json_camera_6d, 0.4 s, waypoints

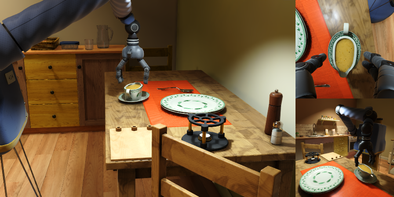R -75 -98 1700, -1 96 29, -97 -7 22, 109, tips 0 -67 177, 15 65 178, -15 65 178. Base. Camera 1254, 1 -96 -29
{"arm": {"position": [-0.075, -0.098, 1.700], "rotation": [-0.236, 0.278, -0.931, -0.972, -0.073, 0.225], "gripper": 0.109, "thumb": [0.000, -0.067, 0.177], "index": [0.015, 0.065, 0.178], "middle": [-0.015, 0.065, 0.178]}, "base": [0.000, 0.000, 0.000]}

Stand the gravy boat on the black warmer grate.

{"arm": {"position": [-0.075, -0.049, 1.716], "rotation": [-0.236, 0.278, -0.931, -0.972, -0.073, 0.225], "gripper": 0.110, "thumb": [0.000, -0.067, 0.177], "index": [0.015, 0.066, 0.178], "middle": [-0.015, 0.066, 0.178]}, "base": [0.000, 0.000, 0.000]}
